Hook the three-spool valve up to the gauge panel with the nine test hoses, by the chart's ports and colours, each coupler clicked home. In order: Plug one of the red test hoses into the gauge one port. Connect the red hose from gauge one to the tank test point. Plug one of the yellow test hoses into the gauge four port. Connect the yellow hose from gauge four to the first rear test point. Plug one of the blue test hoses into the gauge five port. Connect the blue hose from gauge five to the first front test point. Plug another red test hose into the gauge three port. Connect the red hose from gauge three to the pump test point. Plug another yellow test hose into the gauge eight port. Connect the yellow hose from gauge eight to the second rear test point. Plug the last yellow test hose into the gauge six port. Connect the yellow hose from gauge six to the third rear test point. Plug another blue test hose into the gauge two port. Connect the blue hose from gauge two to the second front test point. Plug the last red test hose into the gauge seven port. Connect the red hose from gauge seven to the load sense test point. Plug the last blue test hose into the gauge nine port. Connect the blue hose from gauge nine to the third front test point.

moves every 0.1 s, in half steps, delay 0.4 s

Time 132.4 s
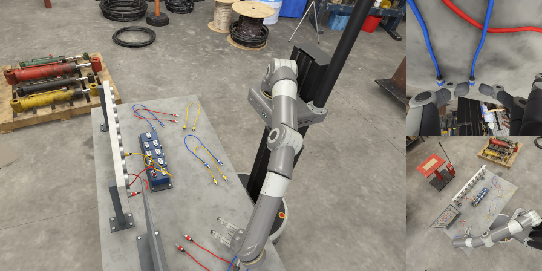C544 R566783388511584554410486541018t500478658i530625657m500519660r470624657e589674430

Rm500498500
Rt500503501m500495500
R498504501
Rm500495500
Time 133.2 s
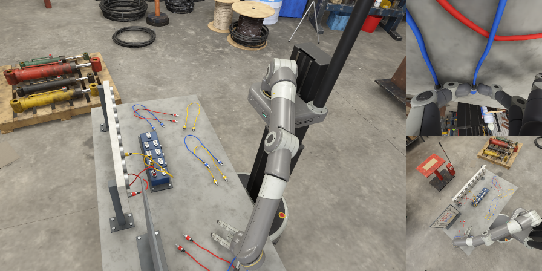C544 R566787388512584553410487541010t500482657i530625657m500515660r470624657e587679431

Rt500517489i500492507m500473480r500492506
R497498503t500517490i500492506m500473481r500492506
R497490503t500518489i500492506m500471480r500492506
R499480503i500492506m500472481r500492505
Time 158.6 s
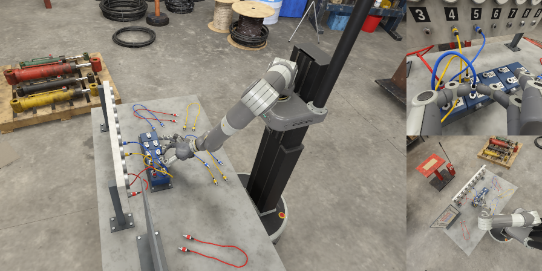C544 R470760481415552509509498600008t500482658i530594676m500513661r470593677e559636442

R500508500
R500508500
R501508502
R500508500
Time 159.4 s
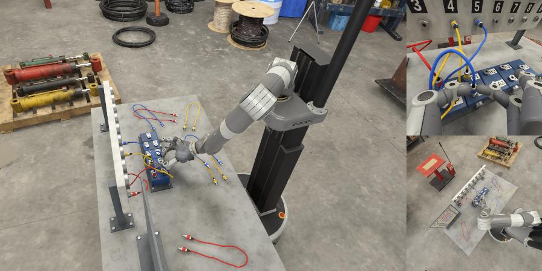C544 R470764481415552509509497600008t500482658i530594676m500513661r470593677e559640441

Rt500519488m500470479
Rt500520487m500469477
hold
hold
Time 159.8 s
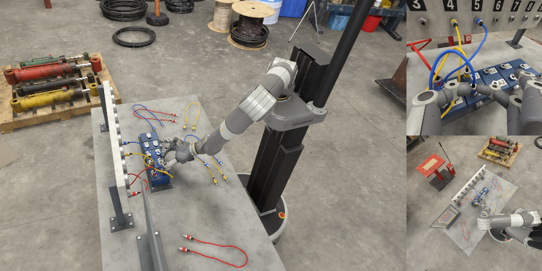C544 R470765481415552509509497600008t500482658i530594676m500513661r470595677e558641441

hold
R500502500t500519488i500503499m500471479r500502499
R500498500t500512493i500513494m500482488r500513493
Rt500503497i500518490m500497496r500523486
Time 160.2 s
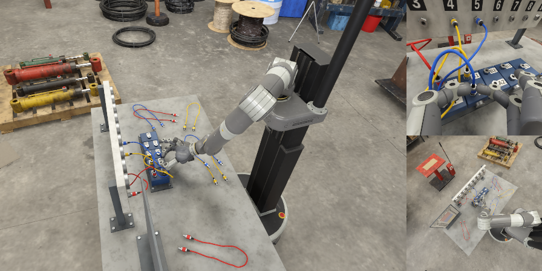C544 R470765481415552509509497600007t500482659i530594676m500513661r470595677e558641441

R498496501t500499499i500521487m500504499r500520488
R491494504497502503500t500498499i500517488m500505499r500516489
R485492505494504507500i500514490r500511491
Ri500508493m500502500
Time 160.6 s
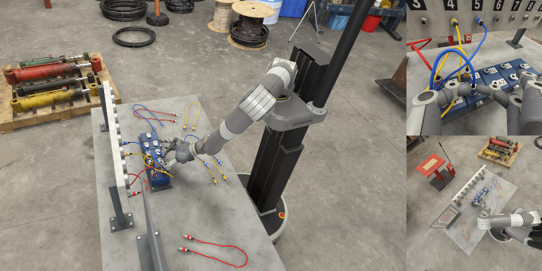C544 R470765481415553509509497600007t500482659i530601673m500513661r470601674e559641441

Rr500505496
Rt500505500m500496500
Rm500495500
Rm500495500
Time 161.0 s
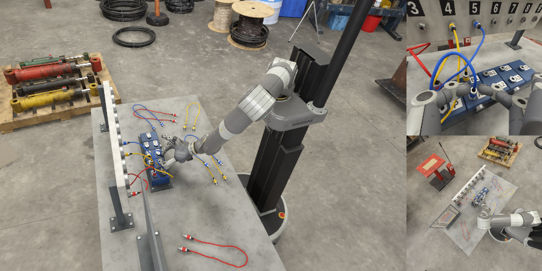C544 R468764482414550510511500599013t500481658i530622660m500517660r470621660e558641441

Rt500504500m500495500
Rt500499500m500498500
Rt500505497i500497503m500490495r500498502
Rt500511493i500495504m500481488r500495505
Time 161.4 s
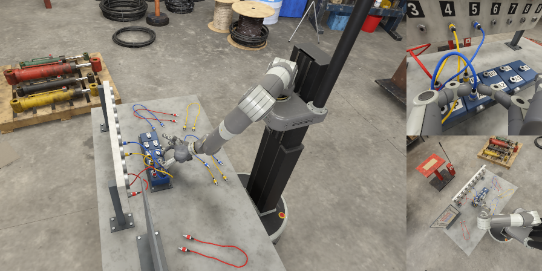C544 R468764482414550510511500599007t500484658i530624657m500514660r470625657e558641441

Rt500517489i500493506m500473481r500492507
Rt500517489i500492506r500492507
R501504502t500518489i500492506m500473481r500492506
R501510502i500492506m500473480r500491506
R503514501500500500500t500518489i500492505r500493505
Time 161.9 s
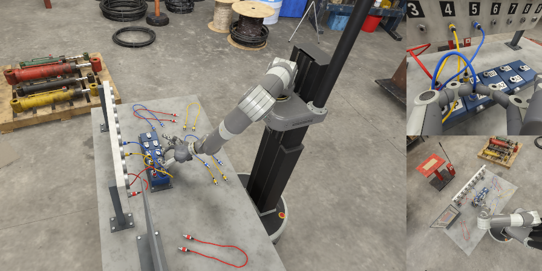C544 R468764482414550509511500599003t500485658i530622659m500511660r470623658e558641441

R503518501i500492505r500492505
R503520501i500492505r500492505
R503522501i500492505
R501522502i500492505r500495503
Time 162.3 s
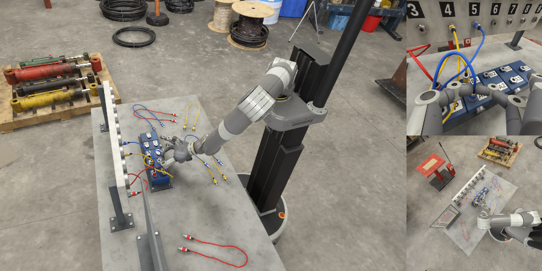C544 R468764482414550509511500599000t500487657i530613666m500510659r470613667e558642441

R503518501i500491504r500496502
hold
hold
R503512503i500499501r500497501
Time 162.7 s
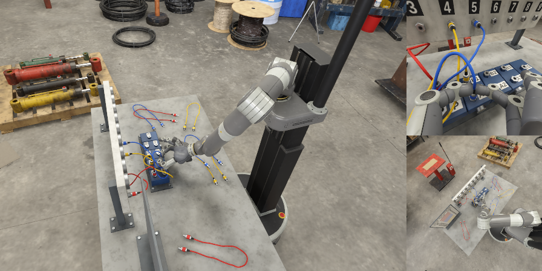C544 R467765482413549509511501599000t500487656i530604672m500510659r470604672e557644441

R503506503
R503500503
R503494503m500473481r500497501
R503494503
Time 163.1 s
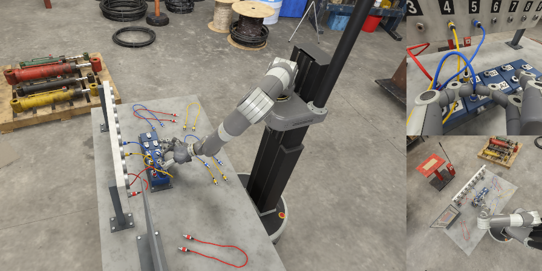C544 R467766482413549509511501599000t500487656i530595676m500510658r470600674e557644441

hold
hold
Rt500515490i500502499m500475483r500502499
Rt500506495i500514492m500488491r500514493
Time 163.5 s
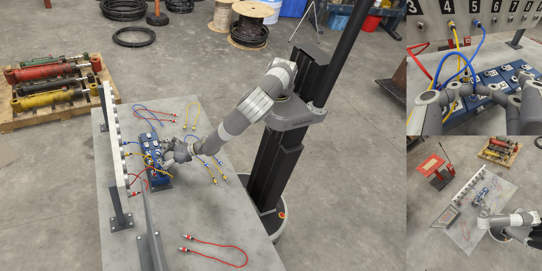C544 R467765482414550509511500599000t500487657i530595676m500510659r470597675e557643441

Rt500496500i500522487m500503499r500517491
Rt500492502m500509501r500522487
Rt500492501i500516489m500510501r500516489
Rt500492501i500511491m500509501r500513489
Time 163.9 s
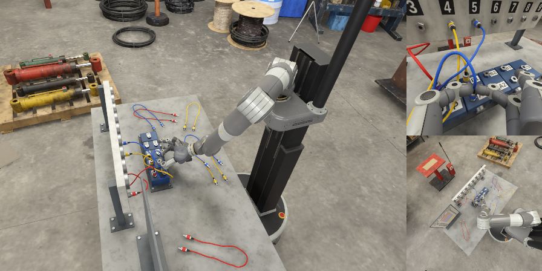C544 R468765482414550509511500599000t500487657i530596676m500510659r470596676e558643441

Rt500497500m500503500
hold
R508486499t500501500i500504496m500499500r500505496
R519460498r500505496
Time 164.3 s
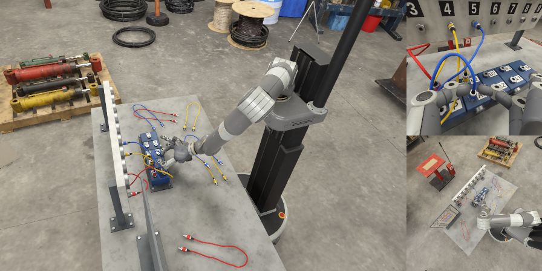C544 R468764482414549509511500599015t500480658i530619662m500518660r470619662e558643441

R534432487497500499500
R548414475496502500500r500503497
R554426453483512501500i500503497
R551462428462524499500
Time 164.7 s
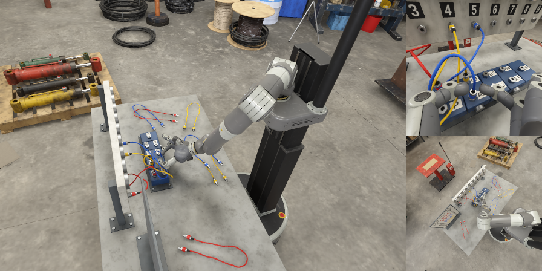C544 R469762482414550509511500599018t500478658i530621660m500520660r470621661e558642441

R540492417446532495500
R527506423437540495500
R523512433435544496500i500503497
R524514435433544496500
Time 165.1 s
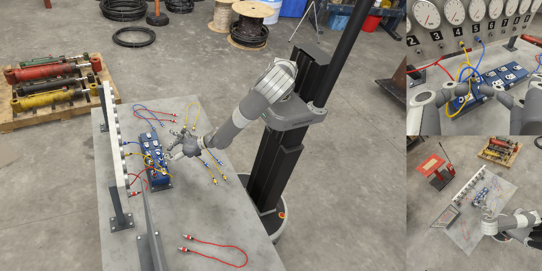C544 R480747474415551509517510598018t500478658i530621660m500519660r470624657e568623442

R524514435433546496500
R522514436436546493500i500503497
R520512437438548492500
R521512438439550494500i500503497
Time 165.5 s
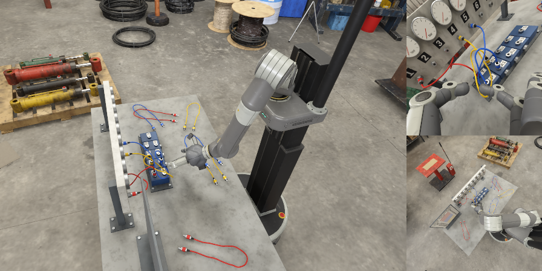C544 R486748458419558509545552573018t500478658i530620661m500519660r470625657e567613448

R523514438439550494500i500506495
R523514438440550493500
R521512438442552492500
R521512438442554492500
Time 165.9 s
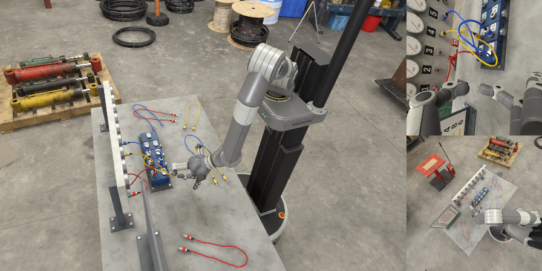C544 R491751443424565508565574519018t500478658i530618663m500519660r470625657e561610453

R521514438444556492500
R523514438445556493500
R523514438447556493500
R523512438448558492500
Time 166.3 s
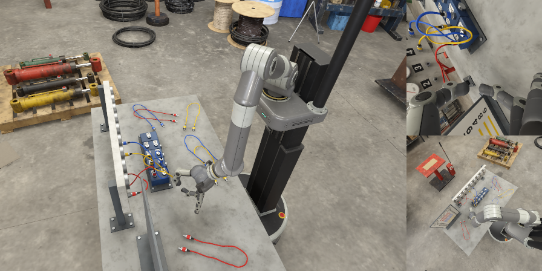C544 R497754430430571506563566459018t500478658i530624658m500519660r470625657e555611456

R521512438448560492500e475526502
R522514436448560492500
R523516433452558490500
R528520424457556491500
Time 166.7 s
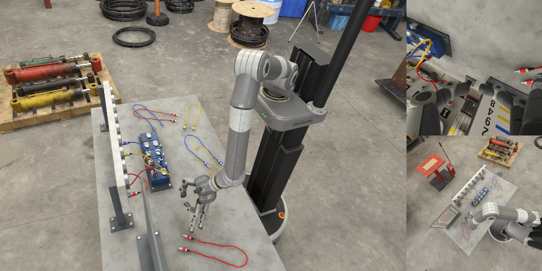C544 R502757416436577505536536414018t500478658i530624657m500519660r470625657e551615456

R527530427466546493500
R524542439479526496500
R516544461491512500500
R506534484496502500500
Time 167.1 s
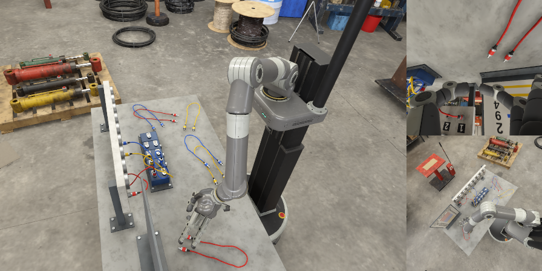C544 R507761401443582504492499400018t500478658i530624657m500519660r470625657e546622455

R501522497
R501512502
R500504500
hold
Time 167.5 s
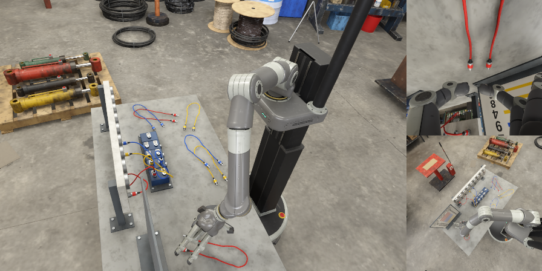C544 R512770389446584504472487405018t500478658i530624657m500519660r470625657e548634449

hold
hold
R500500500
R500504500
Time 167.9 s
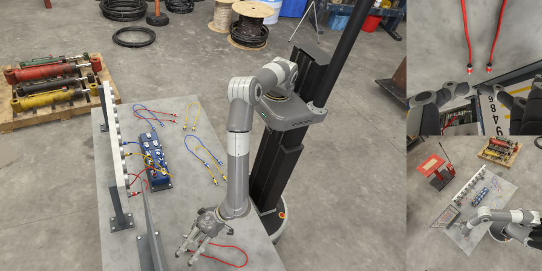C544 R512772389446584502473486405018t500478658i530624657m500519660r470625657e547636449

R498522501
R497542503502500499500e493538494
R497556503e492550492
R496556502
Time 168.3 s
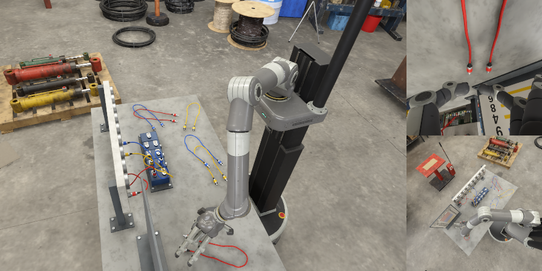C544 R511772389446584502474486405018t500478658i530624657m500519660r470625657e547636449

R498546501
R501532502
R501518502
hold
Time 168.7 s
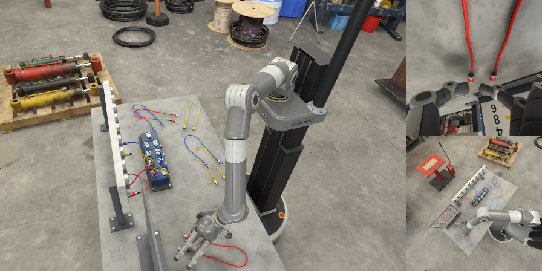C544 R511782390446584503473487405018t500478658i530624657m500519660r470625657e546643447

R500506500
Rt500504501m500495500
hold
Rm500495500
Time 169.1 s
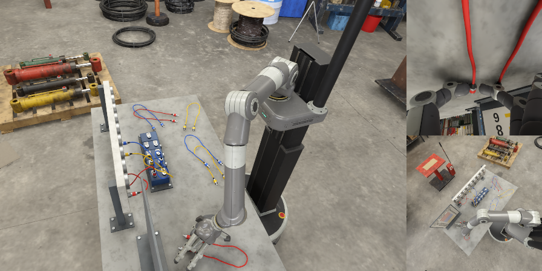C544 R511787390446584503474487404017t500479657i530624657m500519660r470625657e547649446

Rt500503501m500495500
Rt500501500m500495498r500499501
Ri500498501r500496503
R499502498t500502499i500497502m500494497r500495504
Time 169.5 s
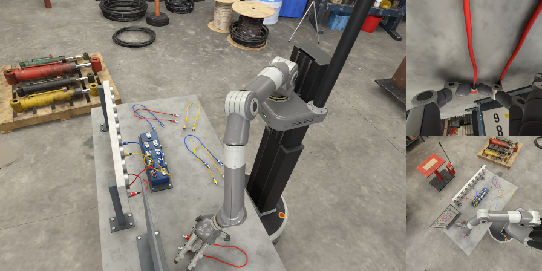C544 R511787390446584503474487404011t500482657i530624657m500516660r470625657e547649446

R500492500i500497502r500495504
R500482500i500496503m500495498r500497503
R498474501t500504499i500496504m500495498r500497503
R500464500t500504498i500495504m500494497r500495504
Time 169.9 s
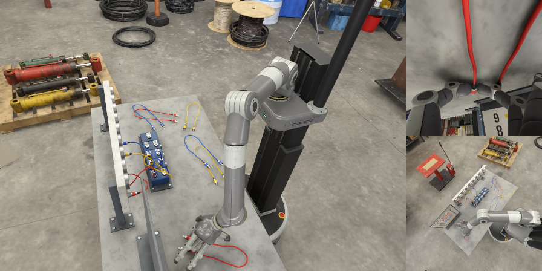C544 R511787390446584503474487404009t500482657i530623659m500514660r470622659e547649446

R500450500t500505498i500493505m500493497r500495504
R500440500t500505497i500495504m500492496r500495503
R500440500t500506497i500493505r500495504
R500450500i500493505m500491495r500495503e497466512
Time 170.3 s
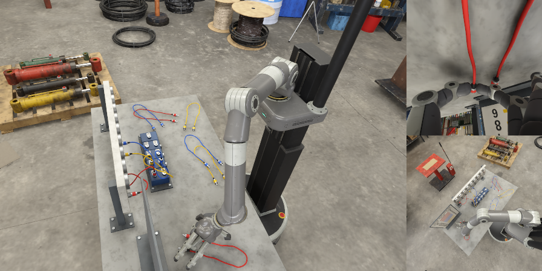C544 R511783390446584503474486404008t500482658i530619662m500514660r470618662e547646447

R500466500t500507496i500496503m500490495r500494504
R498482501i500496502m500489494r500496502
Rt500508496i500497502m500488494r500495503
Rr500494503
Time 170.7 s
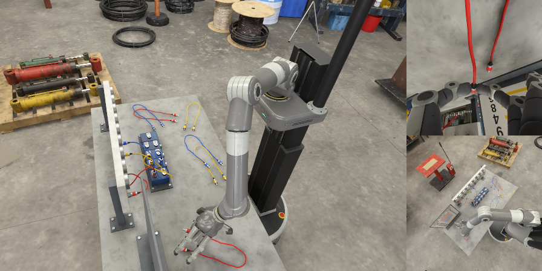C544 R511770390446584503474486405008t500482658i530612667m500514660r470613667e547636449

Rt500509495i500495503m500487493r500493504
Rt500510495i500496502m500486493r500494503
R499484503t500510494m500486492r500494503
R495454509i500496502r500494503
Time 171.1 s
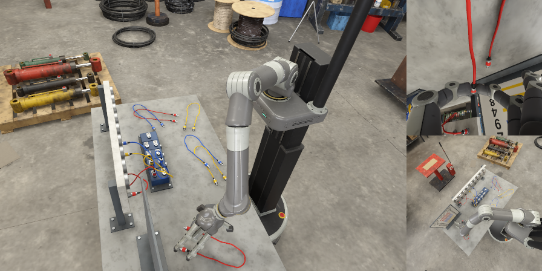C544 R511767390446584503474486405008t500482658i530607671m500513660r470606670e546632451

R489422520503498501500t500511493i500496502m500484491
R481398532510494502500i500495502
R473388542519488503500t500512493m500482490e505418546
R467388549528482503500t500512492r500501500e507422547
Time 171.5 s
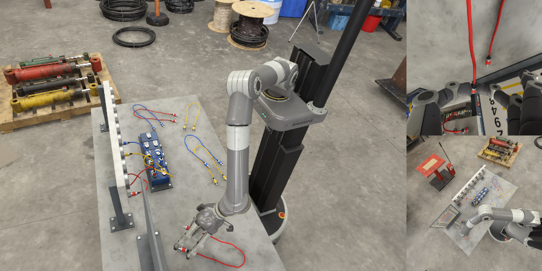C544 R510765390446584503474486404008t500483658i530602673m500514660r470599674e546631451

R462394558533478505500t500513492i500501500m500481489r500502499e514430542
R456402565537478504500i500503499m500480488r500504498
R448418577538478503500t500514491i500504498m500479487r500504498
R439436590538478503500i500503498r500504498
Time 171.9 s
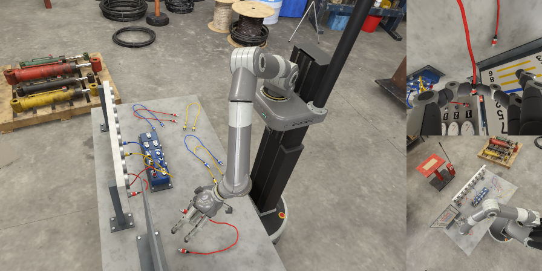C544 R506742398444582507481495402008t500483658i530597675m500514661r470596676e547615459

R435460600538480501500i500503498m500478486r500503498
R432480604538482501500t500515490m500477486
R430500605539480500500e482496523
R429516603539480498500t500516490i500499500m500476485
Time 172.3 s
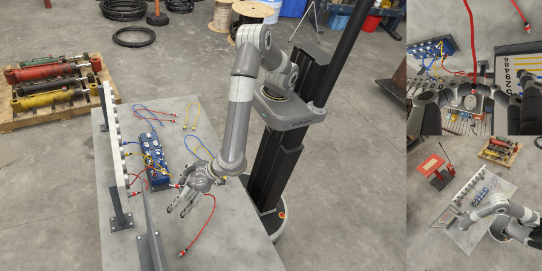C544 R495722413439578517499521402008t500483658i530600674m500514661r470600674e550600469

R429534598536484497500t500516489i500499501m500475484r500499501
R427550588530486498500
R425568568522490499500t500517488i500498501m500474482r500498501
R422582541511494500500
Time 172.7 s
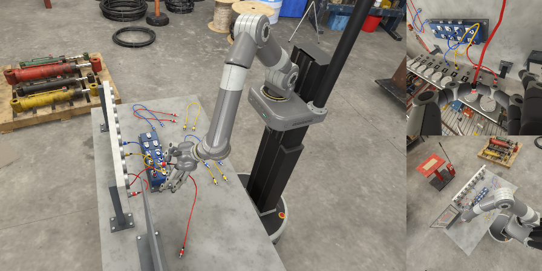C544 R480719437436571529514548413008t500483658i530602673m500514661r470602673e549595477

R427584517i500497501m500473481r500498501
R440574502500500500500t500519488m500471479r500498501e455572491
R457554497
R474532496i500498501m500470478r500497501
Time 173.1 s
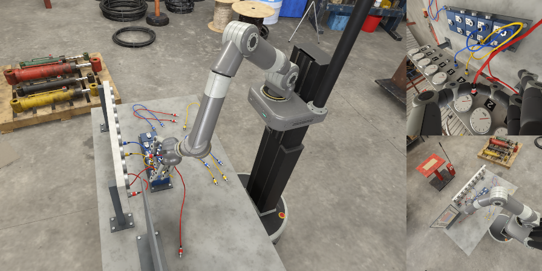C544 R464732454434566536523564426008t500483658i530600674m500514661r470600674e541602476

R485516496t500520487m500469478r500497501
R494510496t500519488i500497502m500470479r500497502
Rt500516490i500494503m500475483r500495502
R498502501t500513492i500492503m500479487r500492503
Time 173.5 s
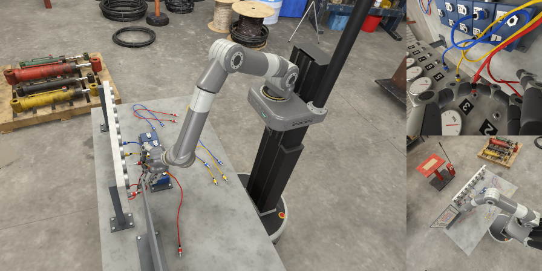C544 R452746455435566537523565427008t500483659i530598674m500514661r470599674e531618474

Rt500511494i500495502m500483490r500495502
R500500500i500499500r500499500
Ri500503499r500503499
hold
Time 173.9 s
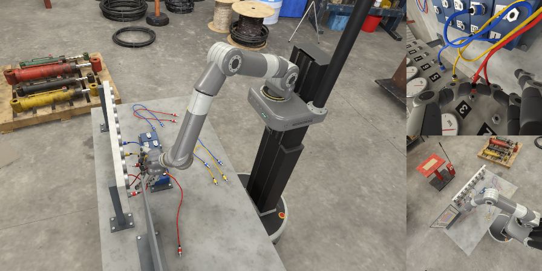C544 R450748455434566537523564427007t500483659i530594677m500514661r470594677e530620473

hold
hold
R490498498500494504500
R482496495501488506500
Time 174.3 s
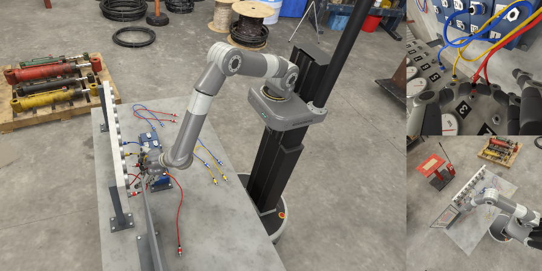C544 R450748455434566537523564427007t500483659i530592677m500514662r470592677e530620474

R482496493500490504500i500501499r500502499
R482498495
R486500497
R490500498
R492500497
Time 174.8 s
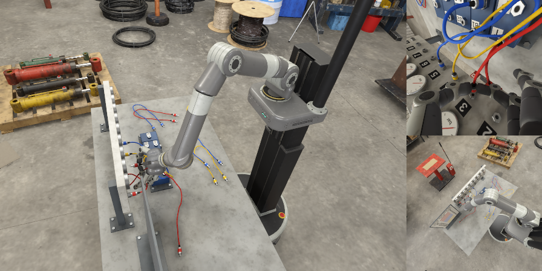C544 R448747454431564534525565428007t500483659i530593677m500514662r470593677e530620473

R492498497
R492498497
R492500497
R492500497
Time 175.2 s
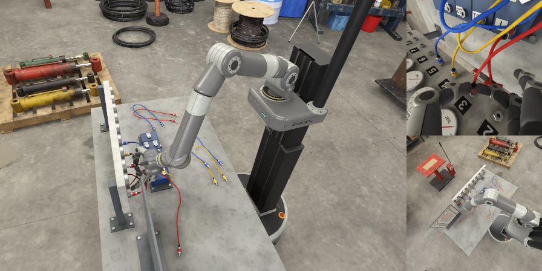C544 R445747453430564532526565428007t500483659i530594676m500514662r470594676e530621473

R490500498t500513492i500501500m500480488
R489500496t500514491m500477486
R489500496t500516489m500474483
R490500498t500518488m500472480
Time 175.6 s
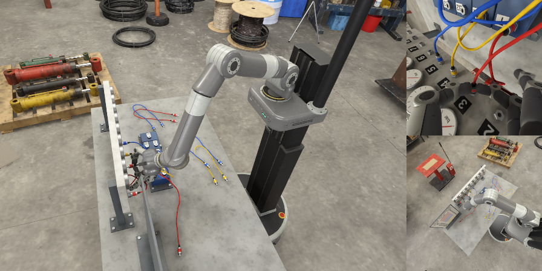C544 R443747453430564532525565428007t500483659i530594676m500514662r470594676e529622473

Rt500520487m500469478
Rt500520486m500468477
hold
hold
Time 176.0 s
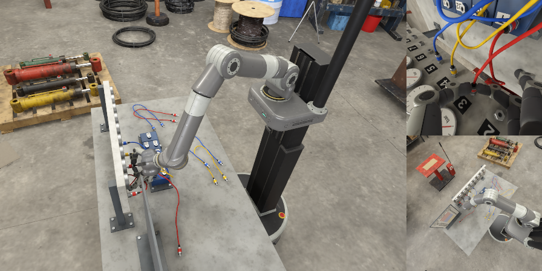C544 R443747452430564533525565428007t500483659i530595676m500514662r470594676e529623473

R497500497t500515490i500508496m500475484r500508496
R500500500t500506495i500520489m500490493r500517491
Rt500498498i500522487m500502498r500523486
R501502502t500497499i500520487m500503499
R502508506502506495500t500497499i500514489m500504499r500514490
R504514509502510490500t500498500r500509493
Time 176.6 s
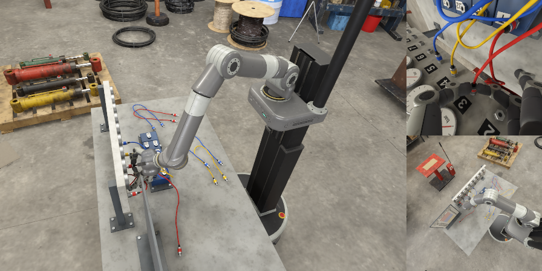C544 R442747452430564532525565428007t500483659i530596676m500514661r470596676e529623473

R503510507501508493500m500501500r500506495
R502504504
hold
Rt500505500m500496500r500501499
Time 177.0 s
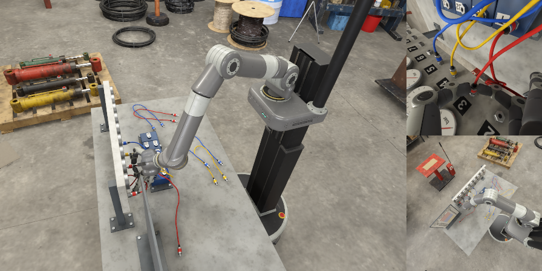C544 R443748453431564534525565428012t500481658i530621661m500516660r470618662e528623473

Rm500495500
Rm500495500
Rt500499500m500495500
Rt500499500m500499500
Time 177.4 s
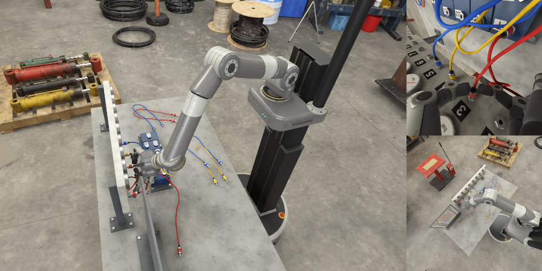C544 R443749454435566537525564428014t500481658i530625657m500517660r470624657e528625473

Rt500507496i500497503m500488493r500496503
Rt500515492i500493506m500479486r500493506
Rt500519488m500472479r500493506
Rt500519488i500492506m500473480r500492506
